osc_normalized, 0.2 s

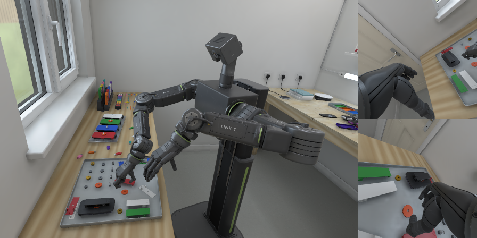R 547 39 845, 0 0 -100, 97 25 0, 26, tips 13 12 90, 13 66 91, 5 37 62, -8 34 55, -18 33 50. L 476 273 1082, 0 0 -100, -100 0 0, 81, tips 13 10 103, 18 -89 104, 3 -90 105, -11 -90 102, -24 -88 86. Base. Camera 692 779 1525, -42 -81 -42, -90 43 8

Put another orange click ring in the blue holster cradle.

[0.002, -0.002, -0.067, 0.000, 0.000, 0.000, 0.35, 0.000, 0.000, 0.000, 0.000, 0.000, 0.000, 0.000, 0.000, 0.000, 0.000, 0.000, 0.000, 0.000, 0.000, 0.000, 0.000, 0.000, 0.000, 0.000, 0.000, 0.000, -1.00, 0.000, 0.000, 0.000, 0.000, 0.000, 0.000, 0.000, 0.000, 0.000, 0.000, 0.000, 0.000, 0.000, 0.000, 0.000, 0.000, 0.000, 0.000]
